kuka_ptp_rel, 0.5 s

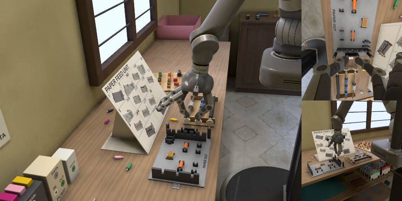R joints -70 26 -23 123 3 32 25, 381 343 124, 12 3 -99, 99 11 13, 18, tips 0 -22 176, 30 124 158, 0 19 178, -30 123 158. Torso joints 783. Base. Camera 146 1275 686, 35 -81 -46, -93 -37 -6

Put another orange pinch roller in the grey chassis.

PTP_REL {A1 18.53, A2 -8.27, A3 1.63, A4 12.14, A5 1.51, A6 -7.02, A7 -19.03}
GRIP(17.9)
